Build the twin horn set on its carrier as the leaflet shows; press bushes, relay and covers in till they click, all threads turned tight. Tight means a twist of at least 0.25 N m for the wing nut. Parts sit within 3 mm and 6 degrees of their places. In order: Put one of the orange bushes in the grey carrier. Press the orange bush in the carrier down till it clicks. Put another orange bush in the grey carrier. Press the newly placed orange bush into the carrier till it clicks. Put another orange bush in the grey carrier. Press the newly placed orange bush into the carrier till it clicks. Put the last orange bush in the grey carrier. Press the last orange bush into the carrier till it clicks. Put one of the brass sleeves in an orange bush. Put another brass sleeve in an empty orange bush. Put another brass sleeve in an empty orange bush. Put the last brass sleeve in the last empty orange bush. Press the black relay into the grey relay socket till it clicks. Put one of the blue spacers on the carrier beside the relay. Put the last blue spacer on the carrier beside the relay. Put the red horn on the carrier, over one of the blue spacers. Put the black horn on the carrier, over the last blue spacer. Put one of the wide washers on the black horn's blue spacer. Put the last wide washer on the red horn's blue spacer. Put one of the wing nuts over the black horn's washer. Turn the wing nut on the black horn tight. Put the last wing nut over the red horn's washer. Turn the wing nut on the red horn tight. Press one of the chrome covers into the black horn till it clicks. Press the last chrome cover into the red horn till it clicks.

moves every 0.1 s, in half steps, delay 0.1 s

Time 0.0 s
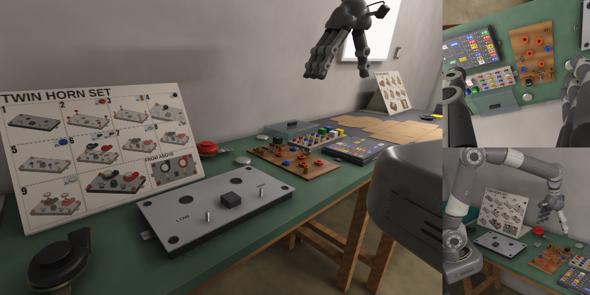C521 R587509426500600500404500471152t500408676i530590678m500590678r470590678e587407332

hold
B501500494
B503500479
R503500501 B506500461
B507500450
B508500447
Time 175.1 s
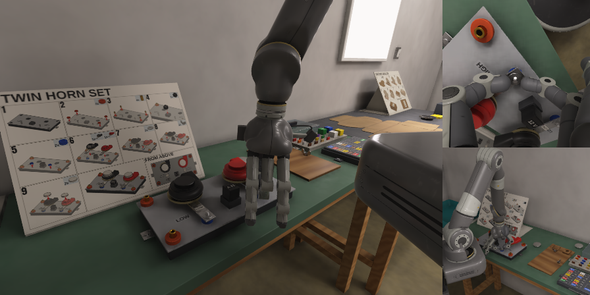C521 R523573366496600500492500400015t500479658i530603672m500517660r470612667e571416353

Ri500514491m500503500r500507494
Ri500515490r500506496
R500496500i500512491r500507495
R500472500i500509493
R502448499r500508493
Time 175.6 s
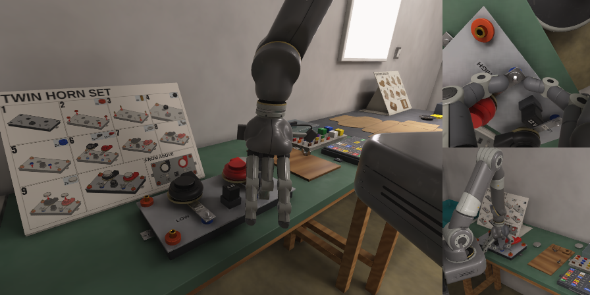C521 R523572366496600500492500400020t500477658i530619662m500520660r470617664e571416353

R502442499i500504497
R500454500
R498474501i500501499
Rr500501499
hold
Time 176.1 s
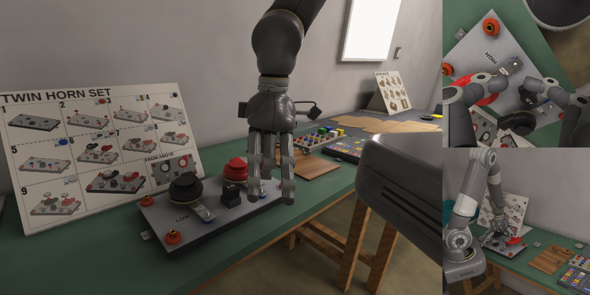C521 R523560365496600500492500400020t500477658i530624657m500521660r470624657e579410344

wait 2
Rm500501501
Rt500492508i500496504m500508508r500496504
Rt500471519i500485511m500530518r500485511
Rt500450520i500474518m500547519r500474517
Rt500444511i500474516m500554510r500471517
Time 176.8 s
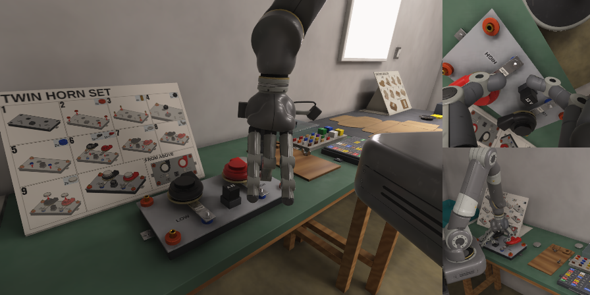C521 R523560365496600500492500400039t500469667i530620661m500531669r470620661e579411344

Rt500455500i500480510
Rt500474496i500488505
Rm500511497
Rm500507498
R503500501500502500500t500503499i500495500m500499498r500495500
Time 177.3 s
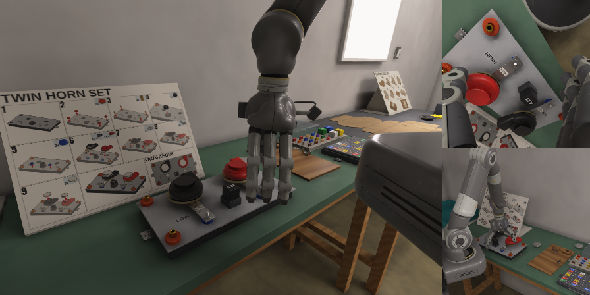C521 R523560365496600500492500400152t500409677i530591678m500585679r470592678e579411344

R509500512500510500500t500511500i500487500m500489500r500487500
R517500526500522500500t500511500i500488500m500488500
R526498539500536500500t500510500i500488500m500488500r500489500
R537498550499548498500t500508500i500488500m500489500r500489500
R547500563499562498500t500506500i500488500m500489500r500489500
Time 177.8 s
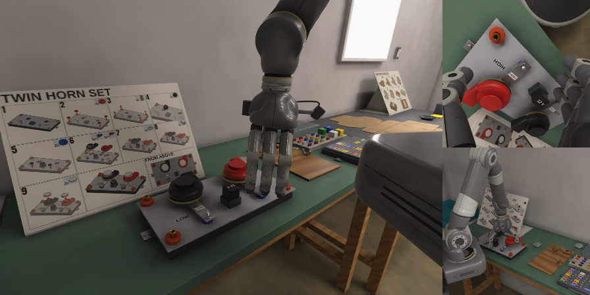C521 R527560372497600501471499404129t500421677i530575678m500574678r470576678e581410345

R554500575500570500500t500506499i500488500m500489500r500489500
R557500578498574501500t500507499i500488500m500489500r500489500
R557500578498574501500t500508499i500488500m500489500r500489500
R557500578499574498500t500509500i500488500m500488500r500489500
R558500580499574498500t500509500i500488500m500488500r500489500
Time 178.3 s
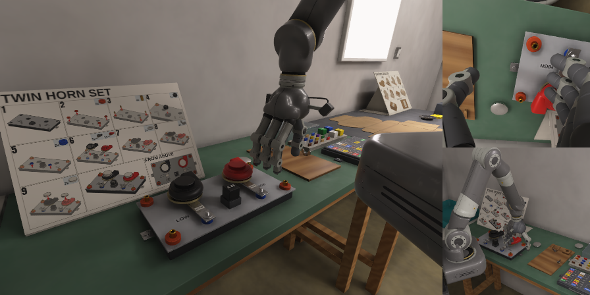C521 R542560393497600501416498445102t500431676i530556678m500557678r470559678e585412349

R557500578500574500500t500510500i500488500m500488500r500488500
R557500578500574500500t500511500i500488500m500488500r500488500
R557500578500574500500t500511500i500488500m500488500r500488500
R555500579500574500500t500511500i500490500m500489500r500488500
R555500579500574500500t500511500i500495500m500495500r500495500
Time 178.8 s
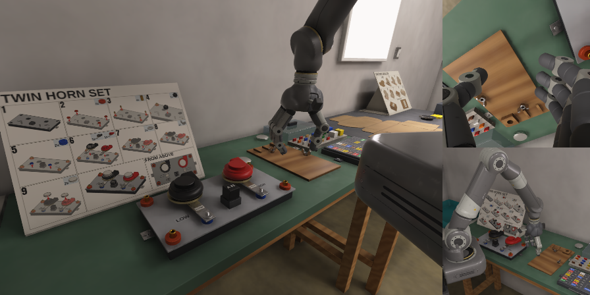C521 R557560413498600501400498507074t500444676i530540678m500541678r470543678e587416355

R557498578501574502500t500512500i500497500m500496500r500494500
R556500575501574502500t500512500
R552504570500570500500t500507500m500499500r500499500
R541510559502560499500t500502499i500497499m500498499r500497499
R531518546503544501500t500503500i500499500m500499500r500499500
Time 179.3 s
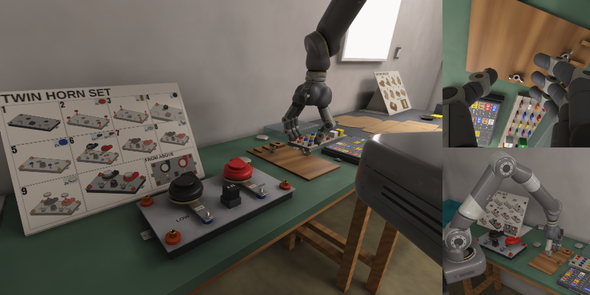C521 R572560434498600502429497571052t500459676i530534678m500534678r470535678e588422364

R521528526503522501500t500502500m500499500
R512534513t500505500i500499500m500498500r500498500
R502522506502500499500t500503500i500501500m500501500r500500499
Ri500499500m500499500r500499500
Rt500502500i500501500m500501500r500501500
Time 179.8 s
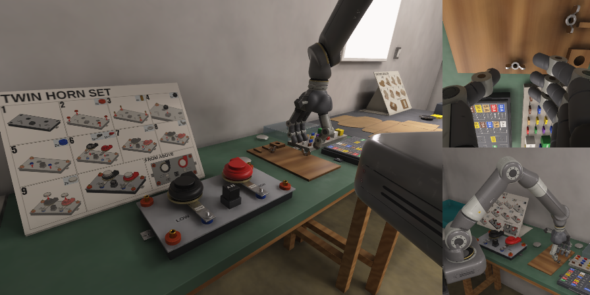C521 R577567441498600503446496584046t500463676i530533678m500532678r470533678e588428370

hold
R499502498t500501500
R499514498
R500528500500502500500
R500534500
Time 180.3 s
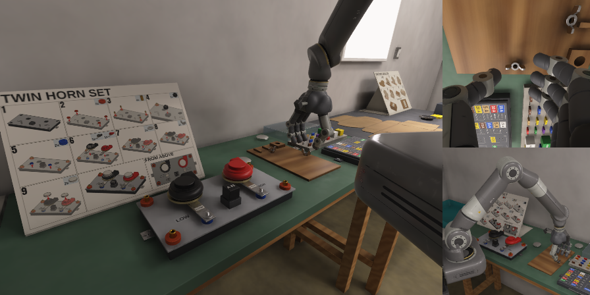C521 R577568441498600503446496584046t500464676i530534678m500533678r470533678e588428371

R500530500
R500522500500500500500
R500514500
R500508500
hold
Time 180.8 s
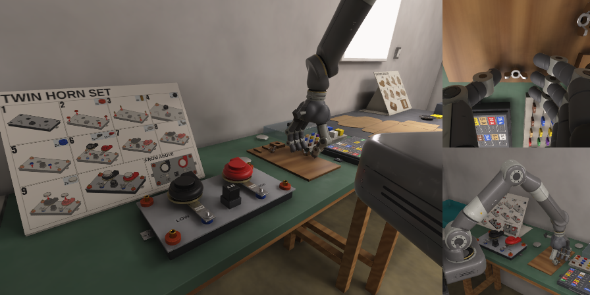C521 R577575441498600503447496585046t500464676i530534678m500533678r470533678e588432374

hold
Rt500504500i500496500m500496500r500496500
Rt500510500i500490500m500495500r500490500
Rt500505500i500495500m500495500r500495500
Rt500505500i500495500m500495500r500495500
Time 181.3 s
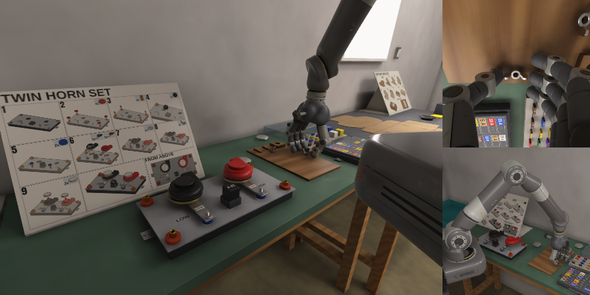C521 R577576441498600503447496585037t500469676i530528678m500530678r470528678e588432374

Rt500501500i500499500m500499500r500499500
Rt500505498i500498499m500498499r500498499
Rt500508498i500497499m500496499r500497499
Rt500510497i500496499m500495498r500496499
Rm500494498
Ri500497500m500491498r500497500
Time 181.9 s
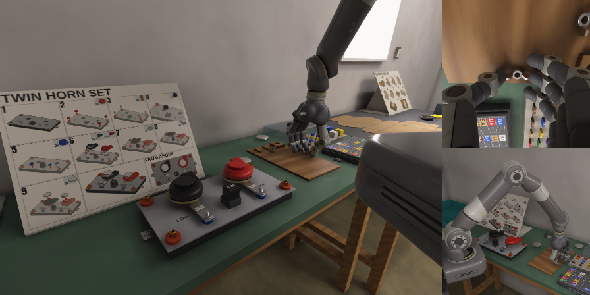C521 R577576441498600503447496585034t500473675i530524677m500530678r470524677e588432374

hold
Rm500489498
Ri500499500r500499500
R500494500
R500464500
R499430496500498500500
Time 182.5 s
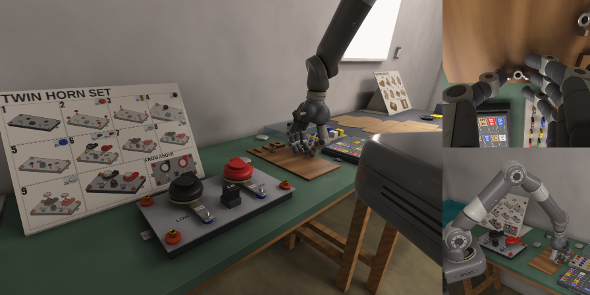C521 R577575441498600503447496585033t500474675i530521677m500531679r470521677e588432374

R486410480500490500500
R467414460500476500500
R442444435500456500500
R425478414500438500500
R417496406498430501500
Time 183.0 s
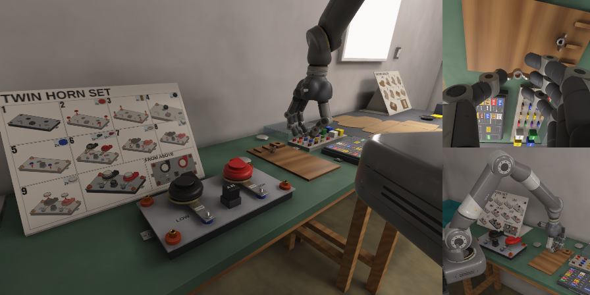C521 R570556432497600504432495573033t500474675i530521677m500531679r470520677e587419360

R417500406498432501500
R417500406500434500500
R417500406500434500500
R417500406499434503500
R417500406499434503500
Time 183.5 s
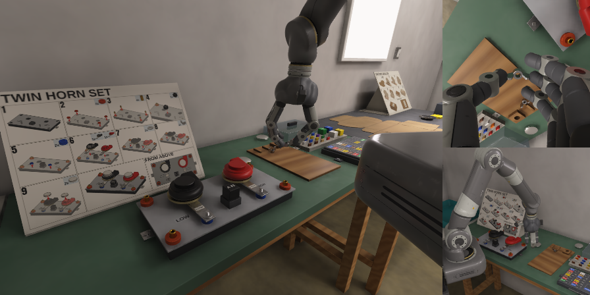C521 R547555406496600502401495516033t500474675i530521677m500531679r470520677e583412348

R417500406498434501500
R417500406498434501500
R418502408499434503500
R418500408499434503500t500506499i500499500m500488497r500499500
R417500406496434501500
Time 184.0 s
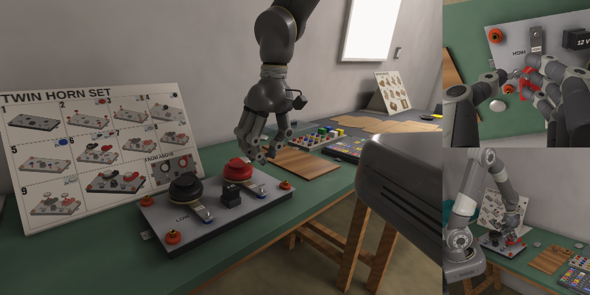C521 R524555380495600499412495454033t500474675i530521677m500531679r470520677e578410343

R417500406496434501500
R418500408498434501500
R421502409499436503500t500508498e455514507
R429512420499442503500e453518512
R444520441498454501500e454524520
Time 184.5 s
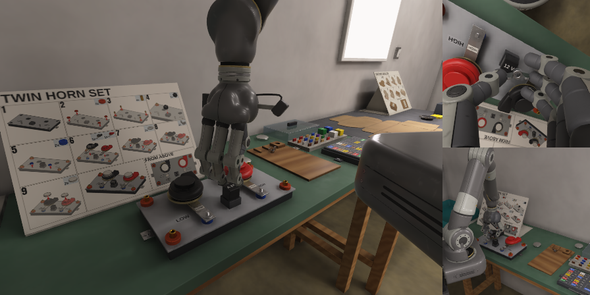C521 R501555354497600494457493410033t500474676i530520677m500530679r470520677e567412344

R468534463498474501500t500507498m500489497
R487542484t500506499m500490498
R498528494
R500508500
Rt500505498i500501500m500491497r500501500
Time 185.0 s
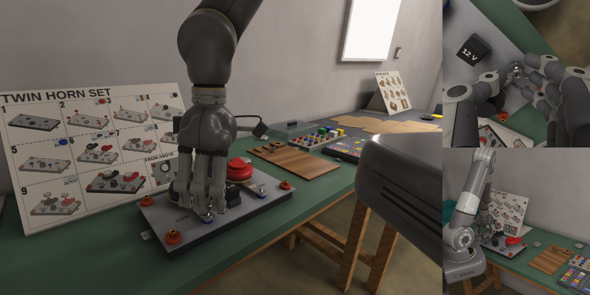C521 R493564345498600493478493403033t500474676i530520677m500530679r470520677e557418349

Rt500504499m500491498
Rt500503499i500502500m500492498r500502500
R498504501m500492498
R499506503t500505498m500491497
R499508503t500507498i500499500m500490497r500499500
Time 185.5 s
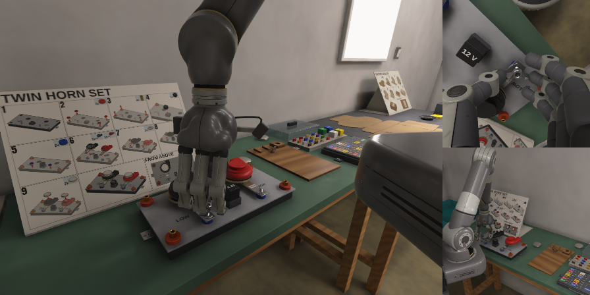C521 R493564345497600493478493403034t500473676i530521677m500530679r470521677e557418349

R500506500t500509498i500498500m500489498r500498500
R502506499m500489498
R502504499500504500500t500509497m500489497
R502502499498528501500t500506498m500489497
R502502499498554501500t500504499i500501500m500490497r500501500
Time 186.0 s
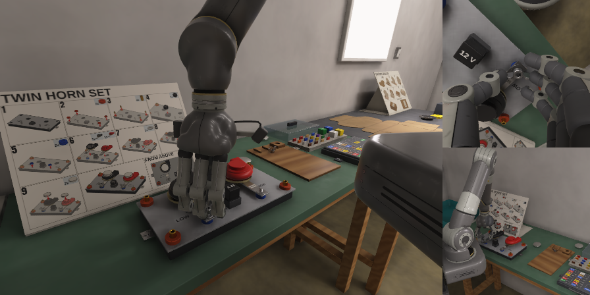C521 R493566345497600493477493403033t500474676i530520677m500531679r470520677e556419350

R502502499500566500500t500502499m500491497
R502502499500568500500m500492498
R501500497500568500500
R502500499500564500500t500506499m500489498r500499500
R502500499500540500500t500508498i500498500m500488497r500498500
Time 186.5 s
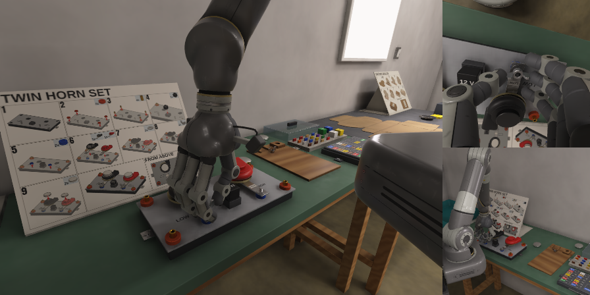C521 R493566345494600495426492433034t500473676i530521677m500531679r470520677e554416342

hold
R500502500m500488497
Rt500506499m500490498
Rt500504499i500501500m500493498r500501500
R500500500t500501500m500497500
Rt500499500m500501500
R500500500t500498500i500502500m500502500r500502500
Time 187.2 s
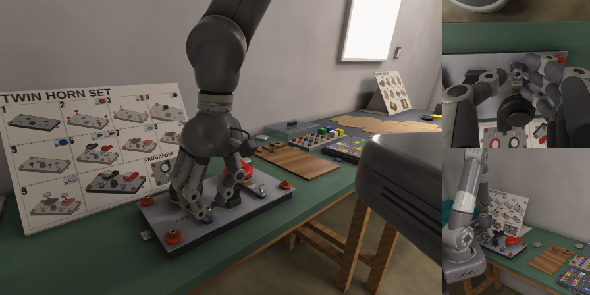C521 R493566345493600497416492447036t500473676i530520677m500532679r470520677e554415340

Rt500497500i500504500m500503500r500504500
Rt500496500i500505500m500504500r500505500
Rt500494500i500509501r500509501
Ri500508501m500500499r500508501
R494498502t500498500i500505501m500496499
R473496513502496499500
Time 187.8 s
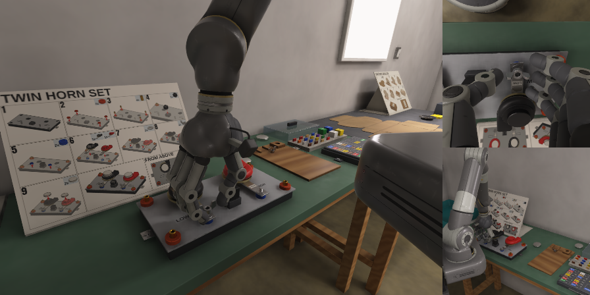C521 R493566345493600497416492447044t500467676i530529678m500535679r470529678e554415340

R462494517501492497500m500497500
R485496500500490496500m500498500
R515500473501490497500
R521500444504490499500
R507500431503488497500
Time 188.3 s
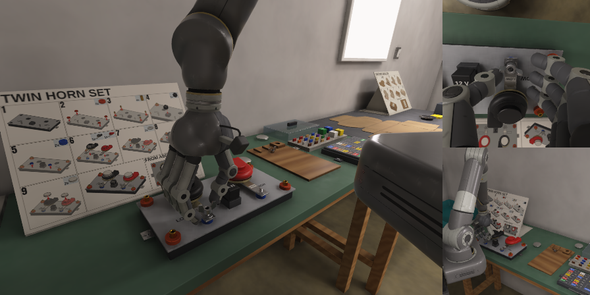C521 R490565343495600497420495440041t500467676i530530678m500531678r470530678e551416340

R473500444500490496500
R445502470501490497500t500502499
R443502514499490498500t500504499
R461500552500488500500
R508500564501488502500t500503499
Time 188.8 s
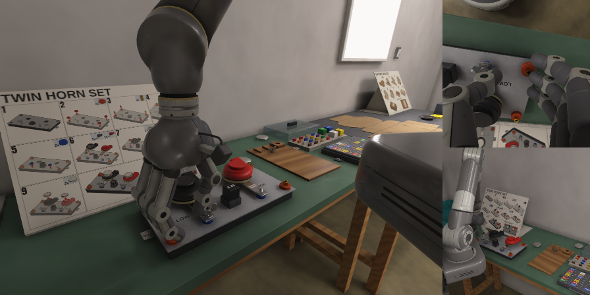C521 R481565337499600498426498432040t500468676i530530678m500531678r470530678e545418337

R548500545501490502500
R565500500500490500500
R555502461500490500500t500497501
R518502437500490500500t500496501
R476500439500490500500t500498501
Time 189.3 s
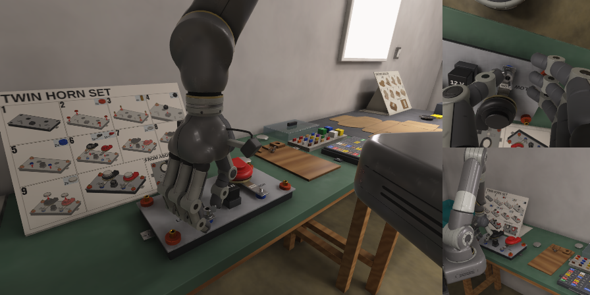C521 R492565339498600498434498425040t500468676i530530678m500531678r470530678e551416339

R445500475500490500500
R439502514498490501500
R466500550498488501500
R506500564500488500500t500501500
R547500542500490500500
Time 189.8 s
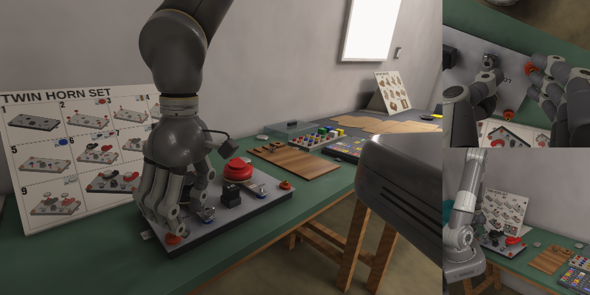C521 R482565339499600498442498419038t500469676i530530678m500531678r470530678e546420341

R566502504500490500500t500498500
R552502462501490502500t500497500
R520500436500490500500
R475500443500490500500t500499500
R445502470500490500500t500502500
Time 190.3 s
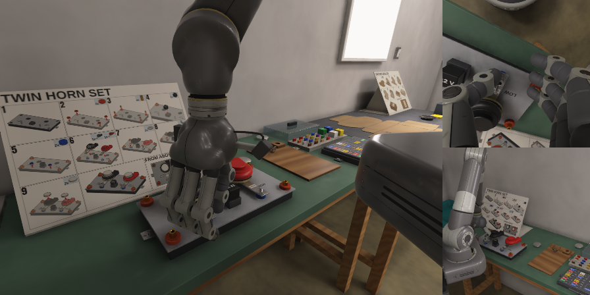C521 R492566334499600498450497414043t500464676i530530678m500531678r470530678e551416339

R444502516500488500500
R459500555500488500500t500504500
R507502562498488501500
R548500545499490503500
R565500502500490500500
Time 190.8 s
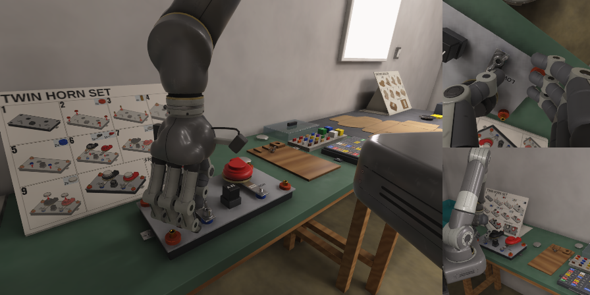C521 R486566341499600498459497409037t500470676i530530678m500531678r470530678e548420344

R555502461500490500500t500497500
R517502439500490500500t500497500
R476500441500490500500
R447500474499490498500e464516495
R439500514500488500500t500504499e469522514
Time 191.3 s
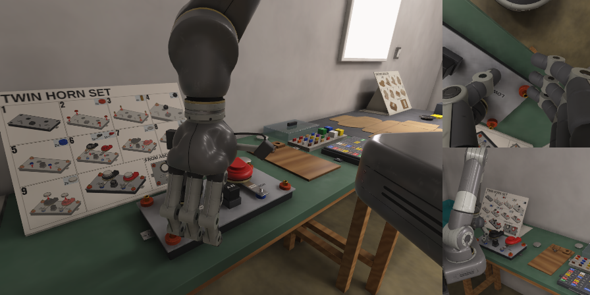C521 R491566331500600498467498406044t500463676i530530678m500531678r470530678e550417340

R465502553500488500500e493518531
R509502565498488501500t500501500
R549500543499490503500
R569500505500490500500t500498501
R553502461500490500500t500497501
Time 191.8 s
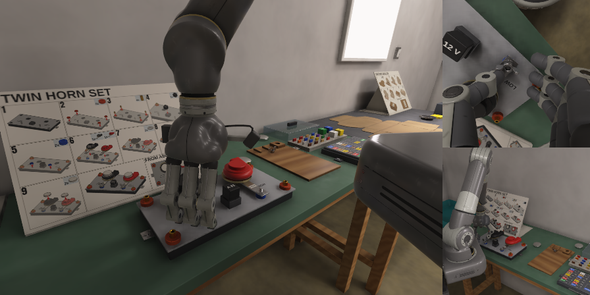C521 R491566342499600497478497403038t500469675i530530678m500531678r470530678e551419345

R520502436500490500500
R475500443500490500500
R444500473500490500500
R441500519500488500500t500503500
R463502553500488500500t500502500
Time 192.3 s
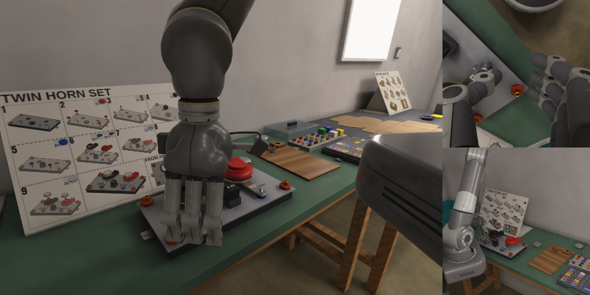C521 R489566331500600498487498401040t500467676i530530678m500531678r470530678e549418341

R509502561500490500500
R544502551500490500500
R537500528t500497500
R516500509
Rt500498500
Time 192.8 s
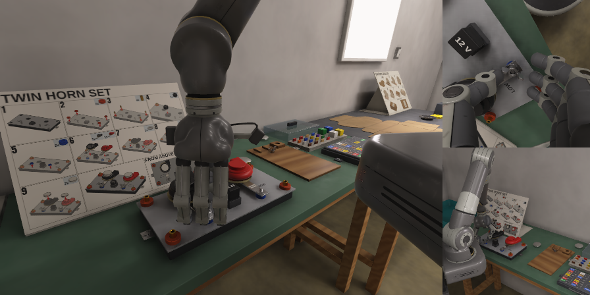C521 R492566343500600498495498400040t500468676i530530678m500531678r470530678e553419347

hold
Ri500495500m500495500r500495500
R501502502500504500500i500488500m500488500r500488500
R500502504500510500500i500488500m500488500r500488500
R500502504498514501500t500505499i500500499m500500499r500501499
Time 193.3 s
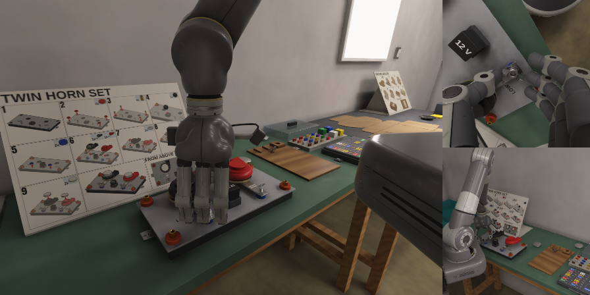C521 R492567343500600498493498400034t500466676i530523678m500524678r470523678e553419347

R500502506500516500500t500516496i500499498m500498498r500500498
R500502506500518500500t500526491i500494496m500492495r500495496
R499500503500526500500t500520493i500494497m500489496r500493497
R500500500500550500500i500495498m500487495
R501500497500574500500t500516493i500497499m500489496r500497499
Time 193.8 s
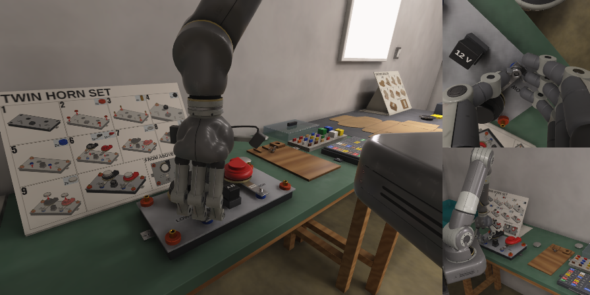C521 R492567345499600498466497406019t500481672i530516675m500523677r470517674e552419346

R501498497500586500500t500516493i500496499m500488496r500496499
R501498497500584500500t500519491i500495498m500487495r500495498
R499498496500572500500t500517492
R498498494500554500500t500522490i500492498m500480494r500492498
R496498495500530500500r500493499
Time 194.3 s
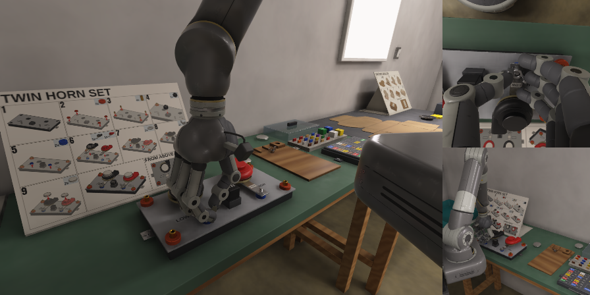C521 R492568345498600498416497445017t500483671i530511673m500524676r470512673e550417340

R496498495m500479494
Rt500522490i500496500m500477493r500496500
hold
R496498495500498500500t500515493i500499500m500484495r500499500
R496498495500482500500t500504498i500501500m500496499r500501500
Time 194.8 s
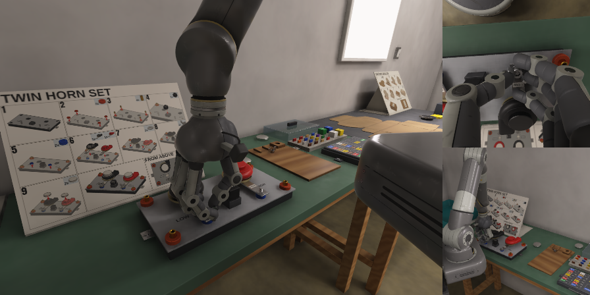C521 R492567345498600498413497451014t500485672i530503672m500523678r470504672e549417339

R496498495500470500500t500498500i500503500m500502500r500503500
R496498495500478500500t500497500i500504500m500504500r500504500
Rt500497500i500504500r500504500
R499498496m500501500
Rm500498500
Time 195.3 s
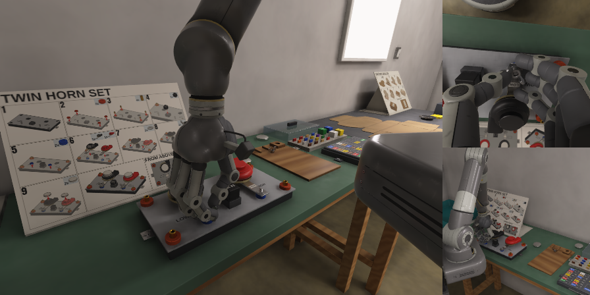C521 R492567344498600498422497438021t500481672i530507672m500525678r470508672e550417340

R502490499t500496500i500507501m500502500r500507501
R503458501t500485502i500519504m500508500r500518504
R506432509500506500500t500481503i500521505r500520505
R521442537500532500500t500488502i500517504m500506500r500516504
R536466569500560500500t500495501i500510502r500510502
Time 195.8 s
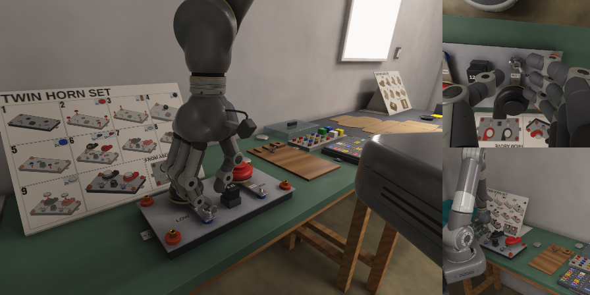C521 R493557346497600499418497442041t500467675i530526676m500531678r470526676e556413337

R547486591500578500500t500499501i500505501r500505501
R555496599500586500500r500503501
R556500603500590500500
R557500604500592500500
R556500603500590500500
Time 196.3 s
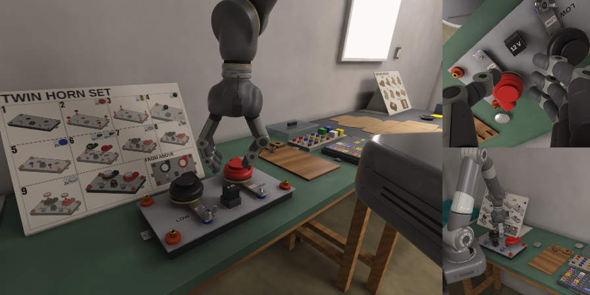C521 R507554372497600500402497517045t500464676i530533678m500533678r470533678e564410337

R556500603500590500500
R556502603502590499500
R557502604502590499500
R556500603500590500500
R556500603500588500500
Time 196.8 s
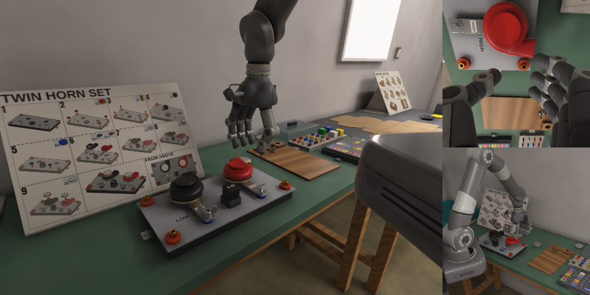C521 R522555400498600502451497587045t500464676i530533678m500533678r470533678e565413344

R556500603502588499500
R556500603502590499500
R554500603502590499500
R554502603502590499500
R551506596502588499500
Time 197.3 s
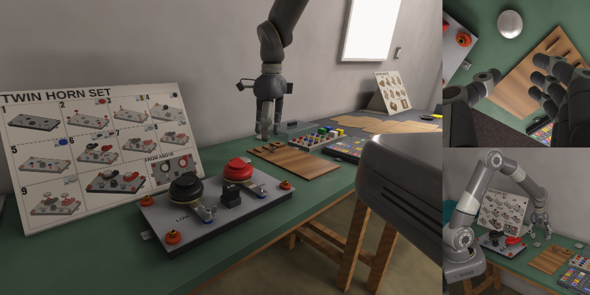C521 R538555429501600502535498594045t500464676i530533678m500533678r470533678e562420355

R547514585502582499500
R534528564502558499500
R523542542502530499500
R513550521502512499500
R504548505
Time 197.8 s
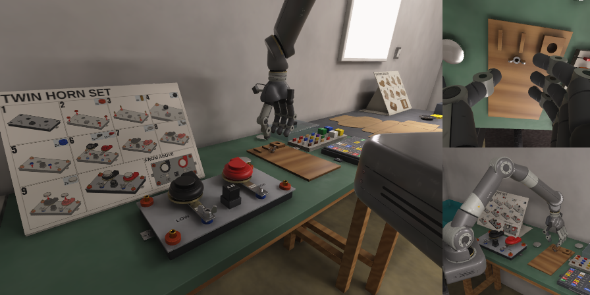C521 R548562447503600501579497561045t500464676i530533678m500533678r470533678e558432368

R499528498
hold
hold
R498514501500508500500
R497528503500514500500
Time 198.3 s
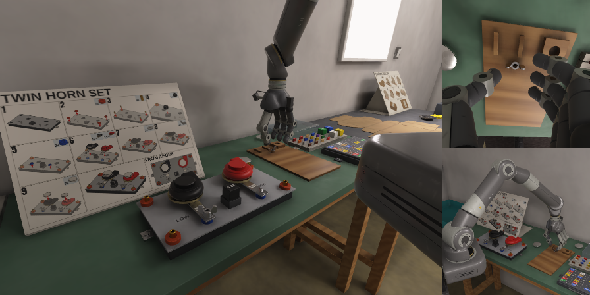C521 R548567448503600502580497560045t500464676i530533678m500533678r470533678e557436370

R499532503
R500528500
R499522498
R500514500
hold
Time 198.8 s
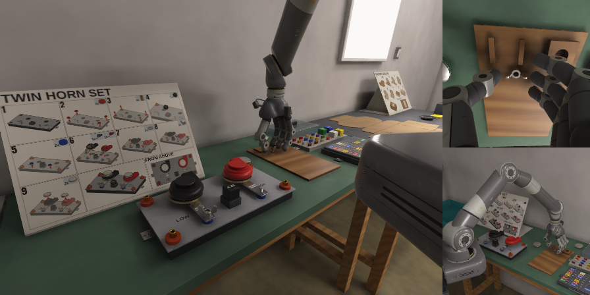C521 R547575448503600502583497556045t500464676i530533678m500533678r470533678e555440373

R502502499
hold
hold
Rt500504500i500497500m500497500r500496500
Rt500510500i500491500m500491500r500495500
Rt500505500i500496500m500496500r500495500
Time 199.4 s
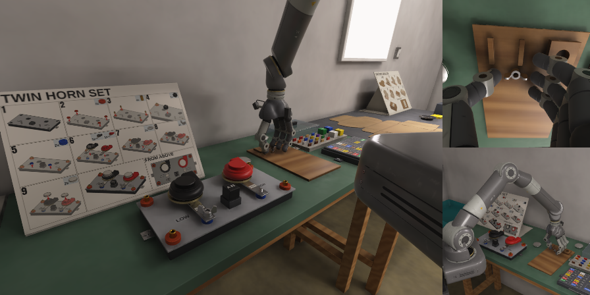C521 R548576448503600502583497556044t500465676i530532678m500532678r470532678e555440374

Rt500505500i500496500m500496500r500495500
Rt500499500i500497500m500501500r500495500
Rt500502499i500500501m500499500r500500499
Rt500505499i500499500m500497500r500500499
Rt500509497i500498499m500495499r500499499
